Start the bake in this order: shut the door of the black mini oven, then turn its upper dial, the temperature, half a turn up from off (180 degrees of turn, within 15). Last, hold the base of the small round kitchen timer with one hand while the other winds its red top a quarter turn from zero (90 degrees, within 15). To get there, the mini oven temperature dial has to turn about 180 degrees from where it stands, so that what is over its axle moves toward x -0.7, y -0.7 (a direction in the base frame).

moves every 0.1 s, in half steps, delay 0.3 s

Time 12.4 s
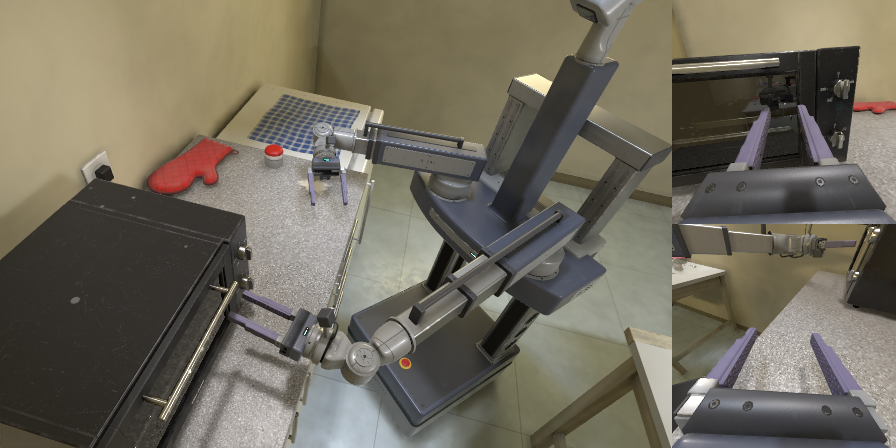C544 R515685462513529405401500486080e531666518 L472659359407489534534498594045e549666351

L522520567494490492500
L517514549497494495500
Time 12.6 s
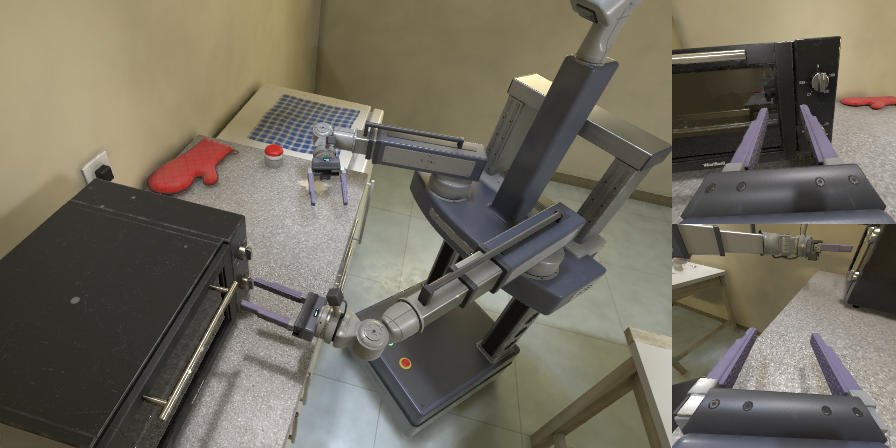C544 R515685462513529405401500486080e531666518 L475663369405494529529498596046e554666362

L510506525
L503502508499500498500
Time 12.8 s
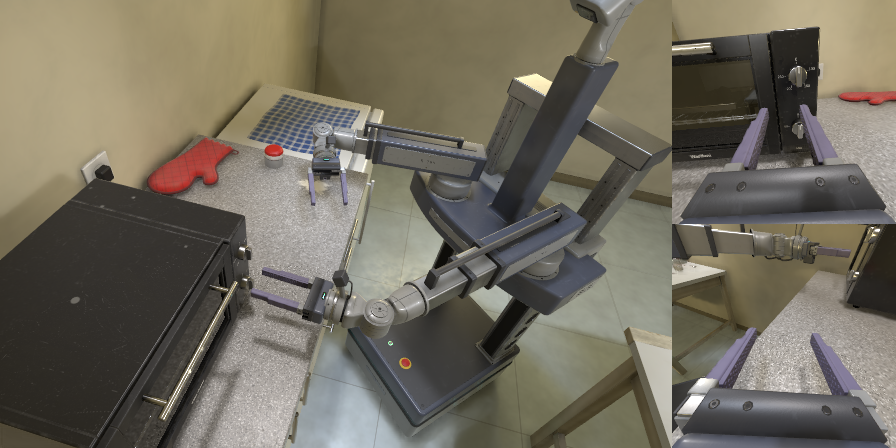C544 R515685462513529405401500486080e531666518 L478665377403498525525499597046e559666373

hold
L500498500500500500500
